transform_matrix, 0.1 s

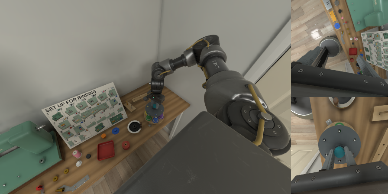R 448 -409 133, 0 0 -100, 98 21 0, 29. L 380 280 482, 0 0 -100, 78 -62 0, 110. Base. Camera 112 -50 747, 53 -43 -73, -63 -78 0
right matrix: -0.211 0.977 0.002 0.448 0.977 0.211 -0.002 -0.409 -0.003 0.001 -1.000 0.133; gripper: 0.029
left matrix: 0.620 0.784 0.001 0.380 0.784 -0.620 -0.001 0.280 0.000 0.001 -1.000 0.482; gripper: 0.110
base: 0.000 0.000 0.000

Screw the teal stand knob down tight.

right matrix: -0.026 1.000 0.001 0.448 1.000 0.026 -0.003 -0.409 -0.003 0.001 -1.000 0.132; gripper: 0.017
